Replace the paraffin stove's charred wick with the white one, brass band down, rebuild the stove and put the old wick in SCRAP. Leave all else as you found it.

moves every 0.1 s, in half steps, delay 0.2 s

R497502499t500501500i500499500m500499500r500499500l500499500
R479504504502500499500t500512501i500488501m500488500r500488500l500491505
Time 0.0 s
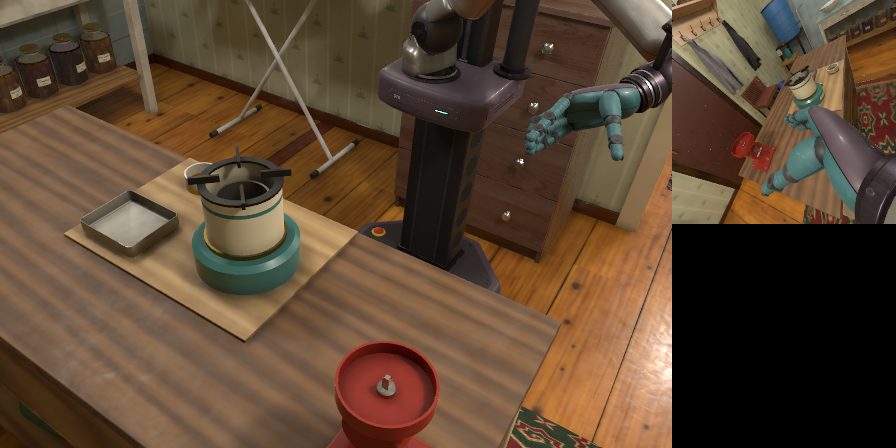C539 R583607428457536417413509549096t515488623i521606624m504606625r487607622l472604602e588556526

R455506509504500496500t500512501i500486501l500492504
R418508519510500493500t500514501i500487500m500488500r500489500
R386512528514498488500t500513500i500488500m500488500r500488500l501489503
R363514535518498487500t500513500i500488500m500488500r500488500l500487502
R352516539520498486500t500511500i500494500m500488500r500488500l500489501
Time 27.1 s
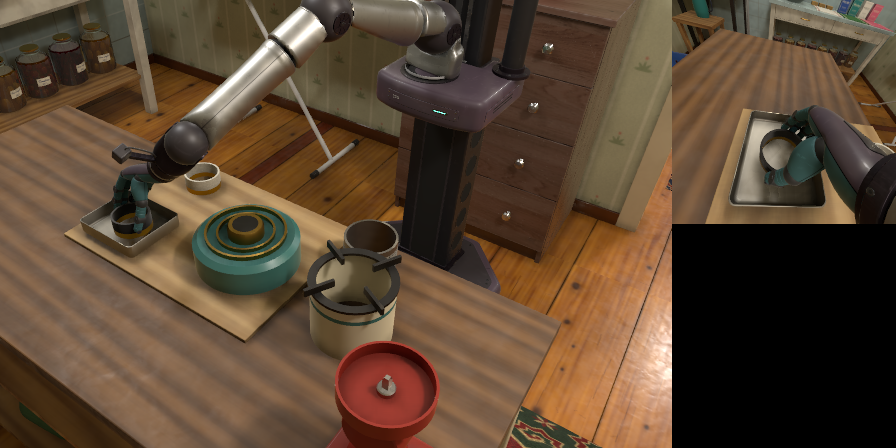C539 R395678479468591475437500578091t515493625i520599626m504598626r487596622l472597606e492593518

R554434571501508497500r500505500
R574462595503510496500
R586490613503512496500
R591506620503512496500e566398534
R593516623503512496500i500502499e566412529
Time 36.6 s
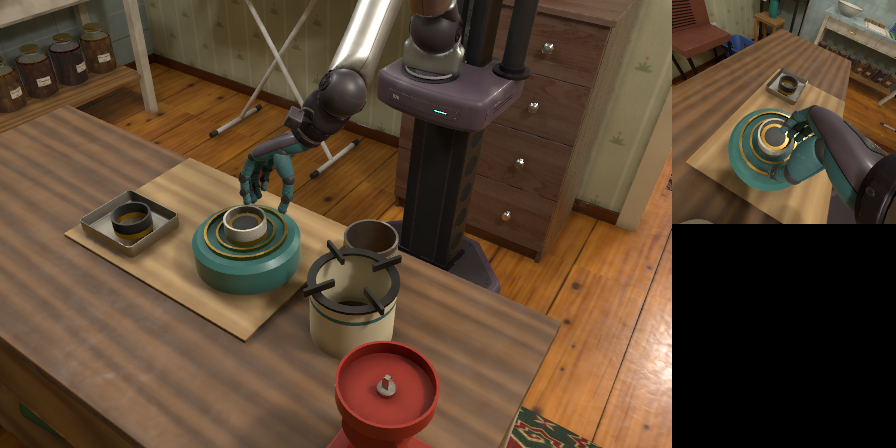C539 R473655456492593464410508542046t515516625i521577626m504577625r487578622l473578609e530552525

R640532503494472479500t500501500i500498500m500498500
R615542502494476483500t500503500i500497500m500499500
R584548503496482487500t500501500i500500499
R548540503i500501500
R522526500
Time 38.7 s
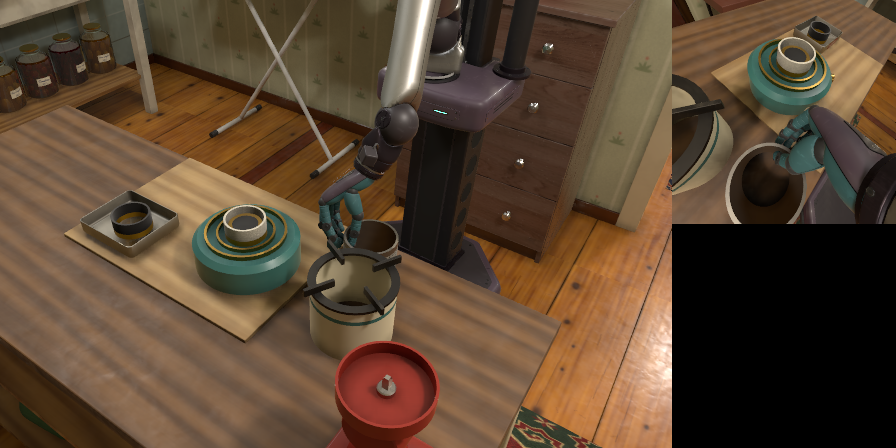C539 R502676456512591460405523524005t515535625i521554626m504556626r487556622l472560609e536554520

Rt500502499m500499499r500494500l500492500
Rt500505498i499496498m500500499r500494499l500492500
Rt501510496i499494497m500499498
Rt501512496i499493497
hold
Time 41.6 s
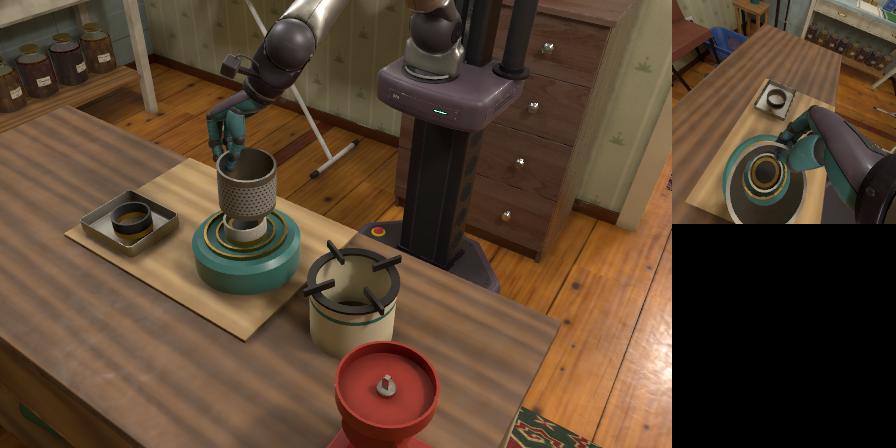C539 R449639463492592463419516557000t515538624i521552626m504553624r488547621l472550609e521551531

hold
hold
R497522499
R498544501497500499500
R496568502
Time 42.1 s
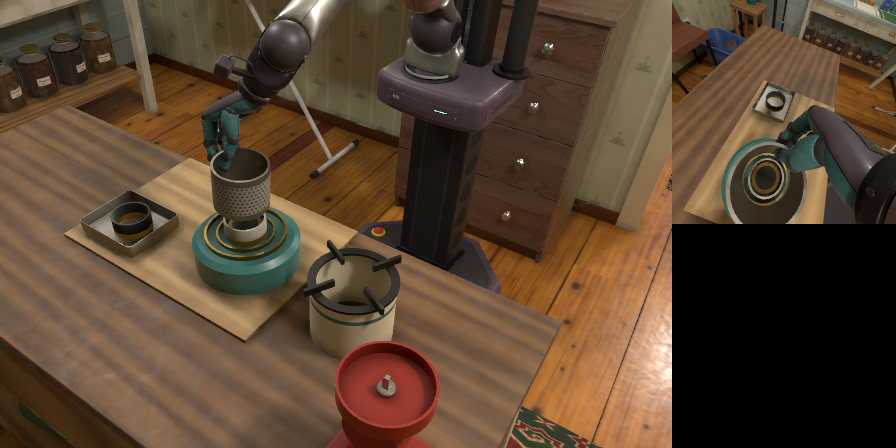C539 R448640463491592463419515557000t515538624i521552626m504553624r488547621l472550609e520551531

R496580502
R498574501
R501560497
R503544496
R503532496
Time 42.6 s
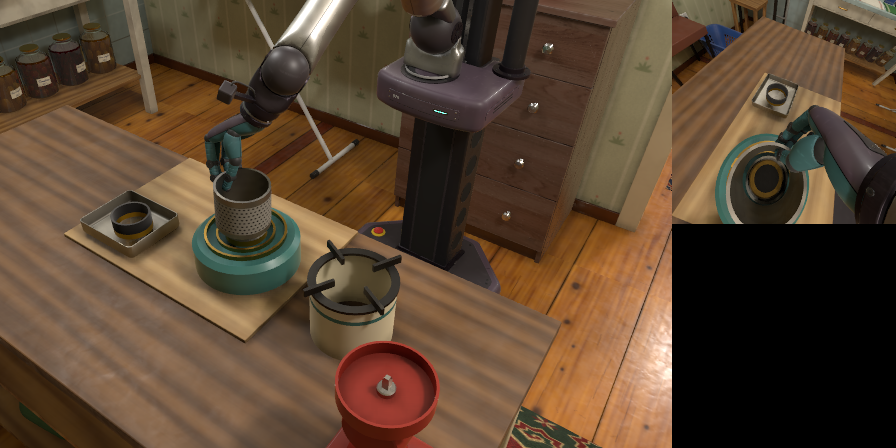C539 R448652463491592462419516557000t515538624i521552626m504553624r488547621l472550609e518555527

R496528500496500493500
R490526503492500488500
R489518505492500488500
R492512502
hold
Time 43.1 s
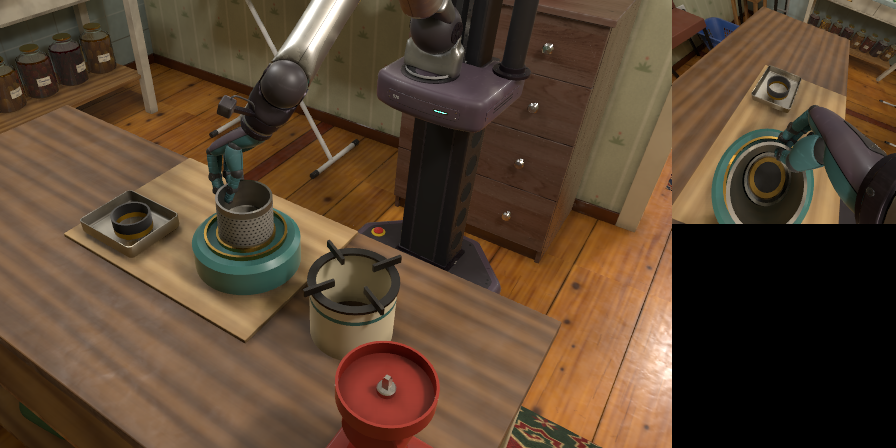C539 R448658463495591459420521557000t515538624i521552626m504553624r488547621l472550609e515557527

hold
Rt502509497m500498499r500499499
hold
Rt501507498i500494498m500499500
Rt500502499i500498499r500499500
R497502499t500499500i500501500m500501500r500501500l500501500
Rt500497500i500504500m500504500r500504500l500504500
R497496499t500496500i500505500m500506500l500505500
R497476499t500484500i500522501m500515501r499523501l500522500e520476517
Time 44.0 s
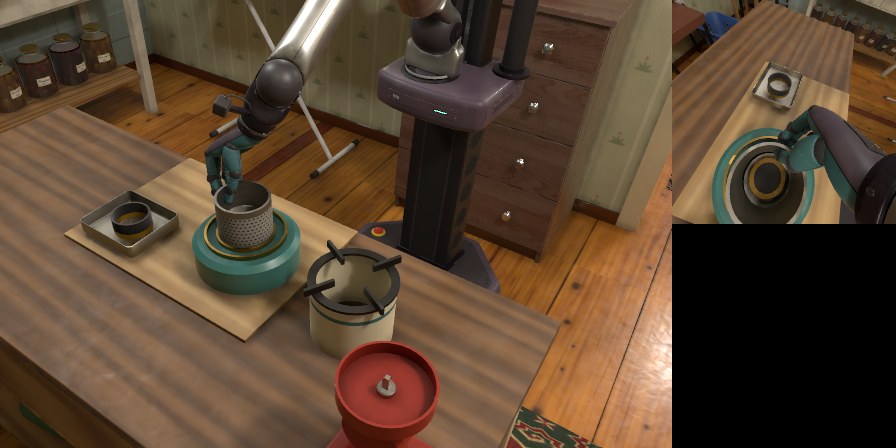C539 R447658464496591458420523556002t515537624i521553626m504554624r488548621l472550609e514557528

R498452496t500481500i500524500m500519501r499528501l500525500
R503424492500498500500i499515499m500516501r500521500
R513410482500496500500i500505499l501510499
R532416461500490500500t500498500m500503500r501502500
R554434437501484502500i500501500l500502500
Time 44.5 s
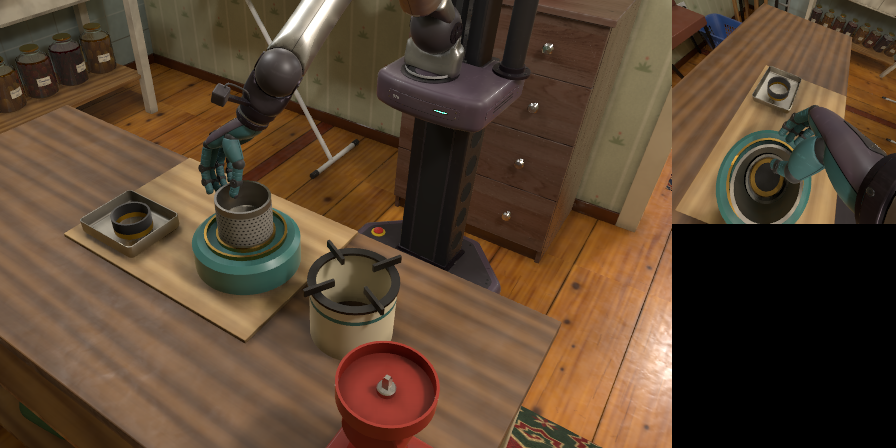C539 R448650463496591458420523556044t515517624i521576625m504575625r487576622l472577610e517553531

R574466416501480502500
R586496403500476504500e539496480
R592516398500474504500e538504470
R595526394500474504500e538508463
R595528394500474504500e534512461
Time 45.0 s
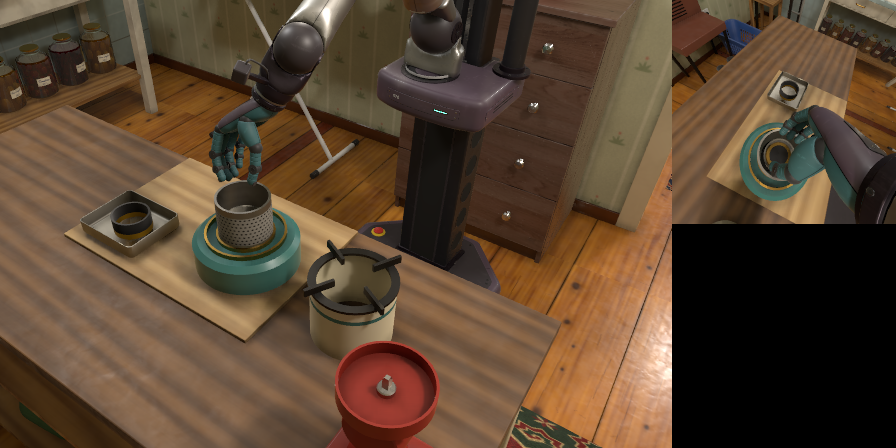C539 R462641448500591458413521545046t515516624i521577625m504577625r488577622l473580609e522552529

R595528394499474503500e534516461
R593532395499474503500
R588536400499474503500
R574540416499478503500
R556542438499484503500
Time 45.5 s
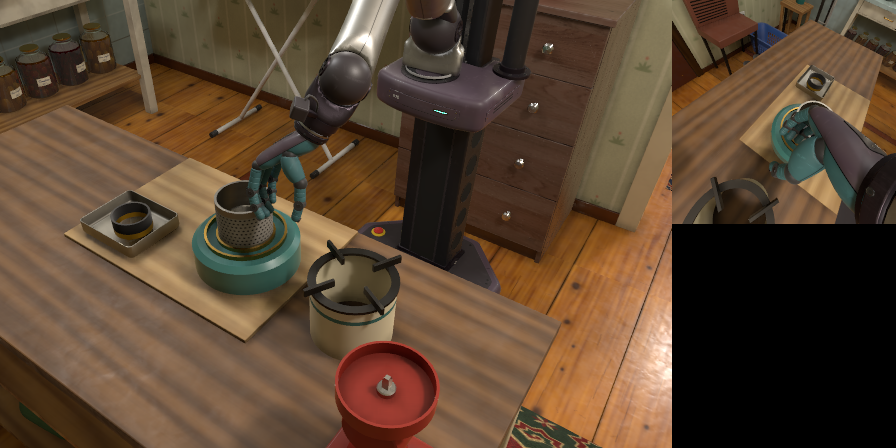C539 R479645430505591459407519531046t515516624i521577625m504577625r488577622l473580609e527558518

R533534463
hold
hold
hold
hold
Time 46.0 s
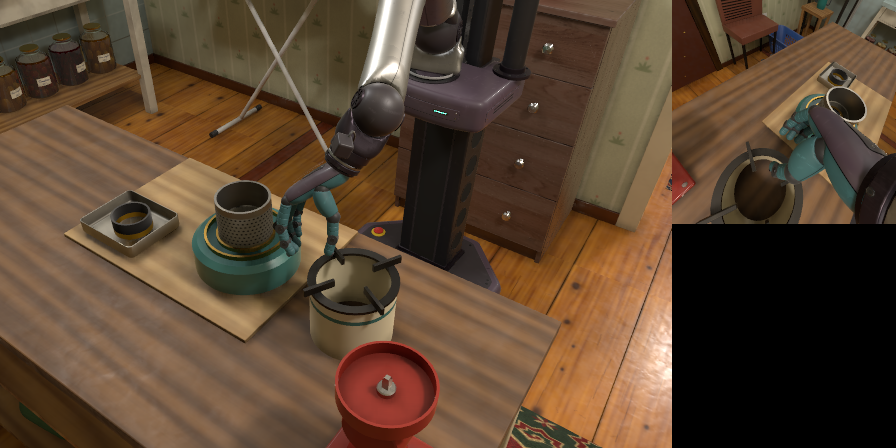C539 R488651420507591459404517522046t515516624i521577625m504577625r488577622l473580609e528563513

R496524497t500505500i500495500m500495500r500495500l500496500
R498544496
R498566496t500505500i500495500m500495500r500495500l500496500
R498574496t500504500i500495500m500495500r500495500l500496500
R496572497t500504500i500495500m500495500r500495500l500496500e512514483
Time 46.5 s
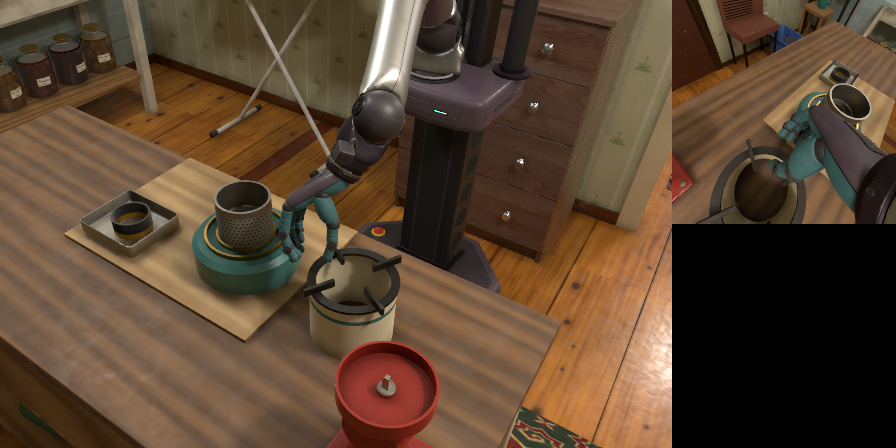C539 R488657420507591459404517522035t515521624i521572625m504571625r488572622l473575609e528565511

R497564499t500504500i500495500m500495500r500495500l500496500
R497544499t500504500i500495500m500495500r500495500l500495500
R497526499t500504500i500495500m500495500r500495500l500495500
Rt500504500i500495500m500495500r500495500l500495500
Rt500504500i500495500m500495500r500495500l500495500
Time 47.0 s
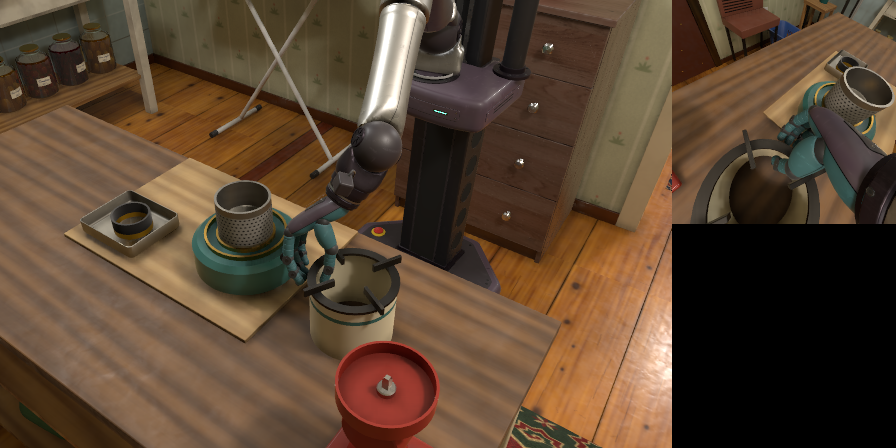C539 R488666420507591459404517522022t515527624i521564625m504564625r488564622l472569609e528569508

Rt500505500i500495500m500495500r500495500l500494500
Rt500505500i500495500m500494500r500494500l500495500
Rt500505500i500494500m500494500r500494500l500494500
Rt500505500i500494500m500494500r500494500l500494500
Rt500503500i500494500m500495500r500495500l500494500
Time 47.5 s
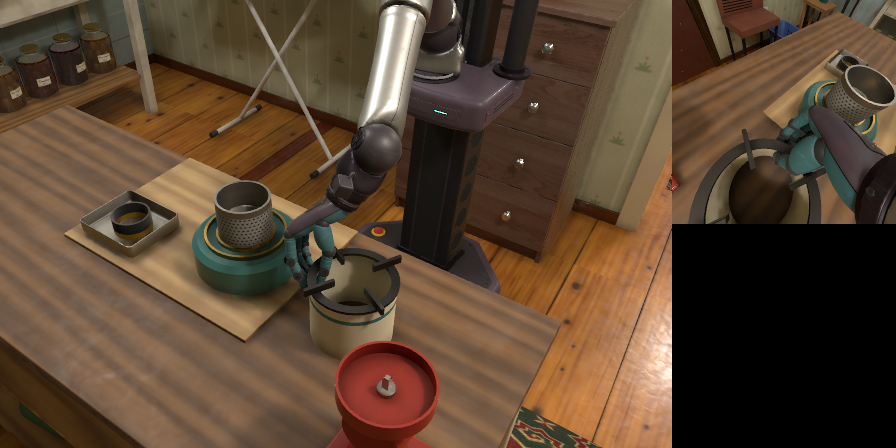C539 R488667420507591459404517522007t515534624i521556626m504555626r488555622l472560609e528569508

Rt500505498i500498499m500499499r500495500l500493500
R496504497t501513495i500495497m500498497
Rt502520492i499492495m501496496
Rt502517494i499492495m501495497r500497498
Ri499490496m500493498r501495498l500499500
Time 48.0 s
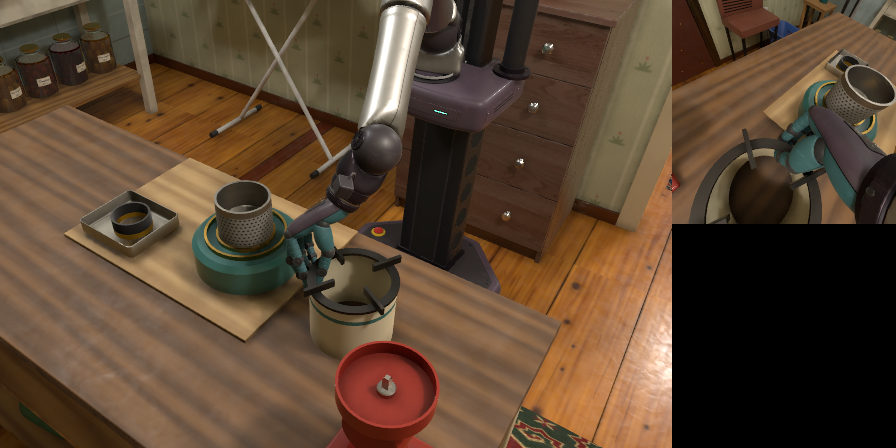C539 R488667420507591459404517522000t515538623i521552625m504554625r487550622l472551610e529569507

R497502499t501515495r501495498
Rm500493497
hold
hold
hold
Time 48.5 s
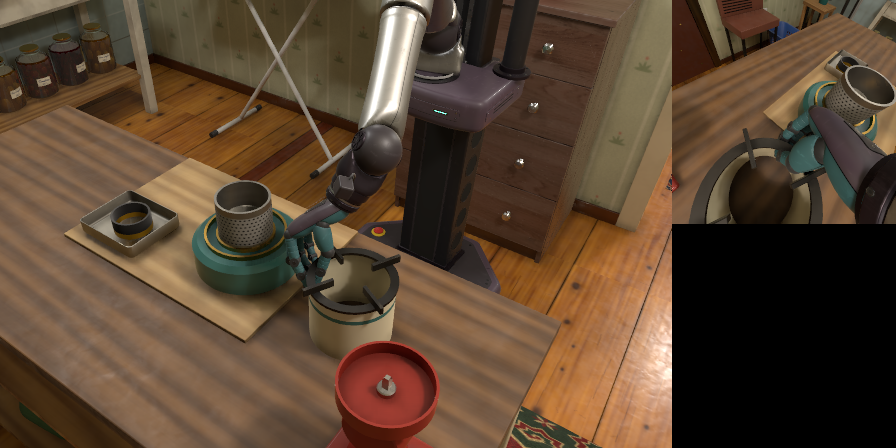C539 R488667420506591459404517523000t515538623i521552625m503553625r487549622l472550610e529569507

R497476499
R497446499
R496410500
R492384502
R482376513499504498500e506436557
R471376526499506498500e507434563
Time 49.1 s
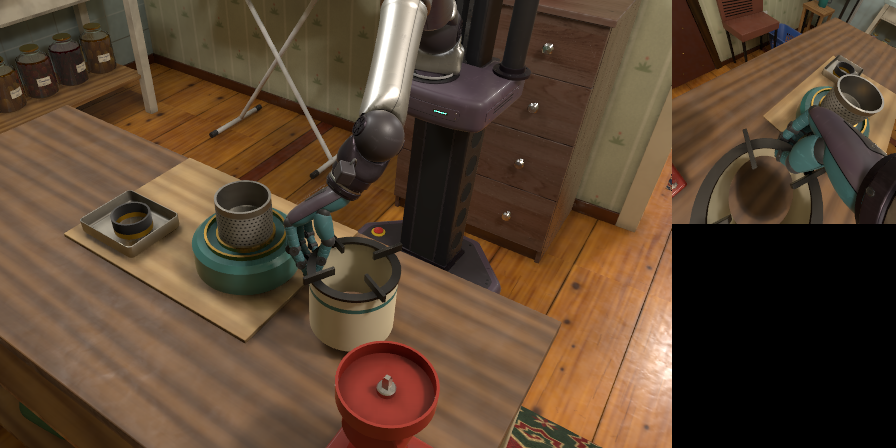C539 R488656420506591459404516523000t515538623i521552625m503553625r487549622l472550610e529565511

R448386548499510498500
R429396567500514500500
R414406583502516499500i499491496r501494497
R405412592503518501500
R403416596501520502500
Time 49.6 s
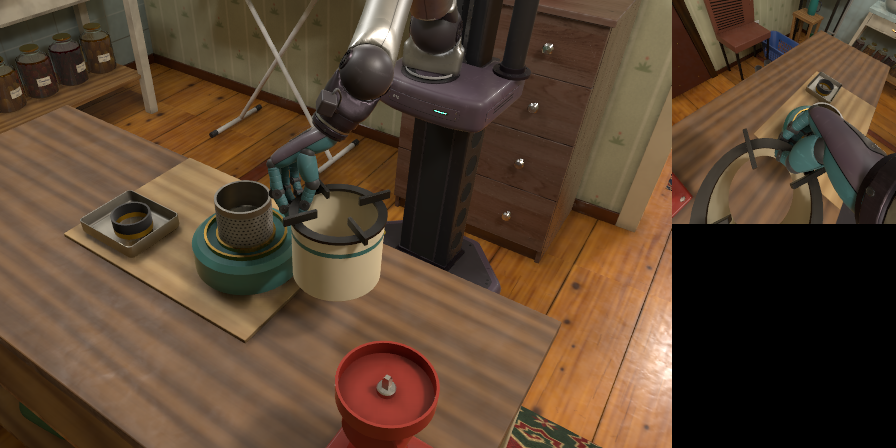C539 R479634429502591459406516529000t515538623i521552625m503553625r487549622l472550610e528555522

R403420596501520502500e503452572
R403420596501520502500
R401420597503520501500
R399424598501520502500
R401434597501520502500
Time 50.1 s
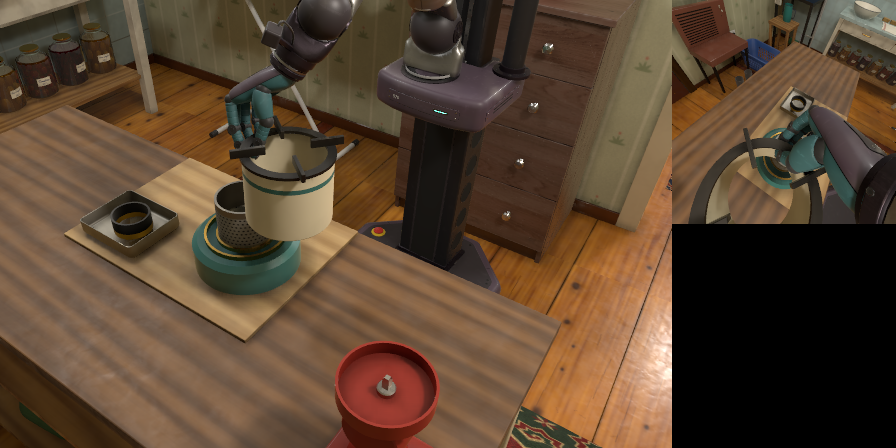C539 R460618448495591460410513541000t515538623i520552625m503553625r487549622l472550610e526547534

R412480584501516502500
R430528566500514500500
R455568540
R476580519e500500500
R490560507
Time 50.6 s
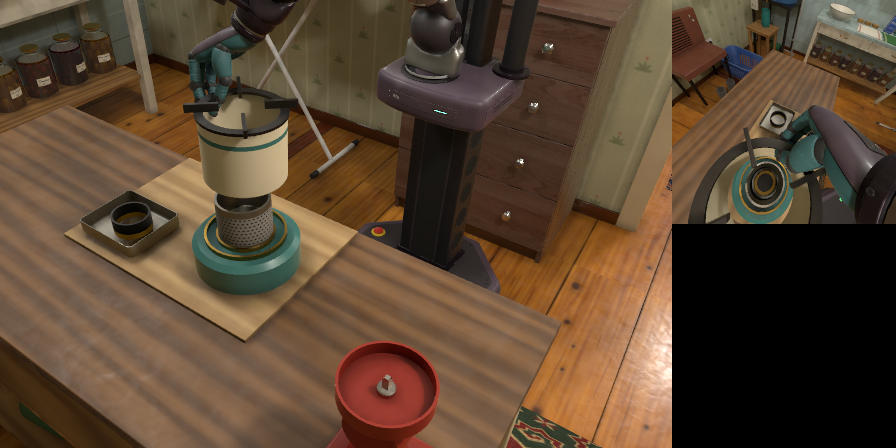C539 R444617464489592461415511551000t515538623i520552625m503553625r487549622l472550610e523546540

R496534502
hold
R497506499
hold
hold
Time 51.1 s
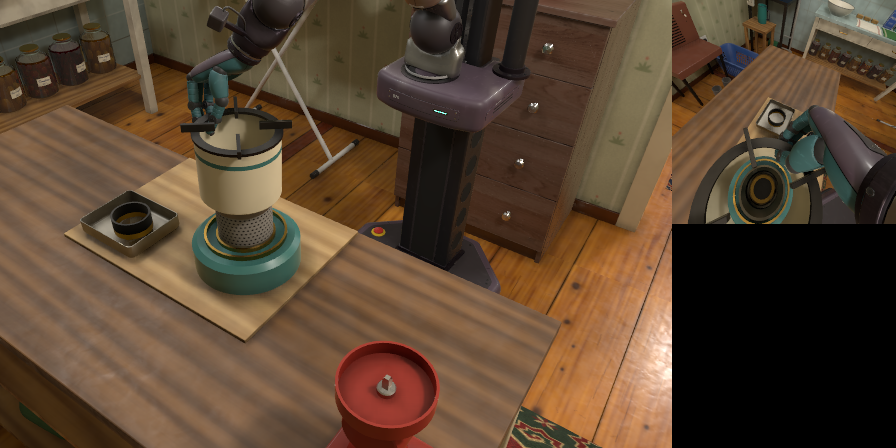C539 R443623465489592461415511551000t515538623i520552625m503553625r487549622l472550610e522547538

R498518501502500499500
R498536501503500501500
R498564501
R498582501
R497590499t501514495
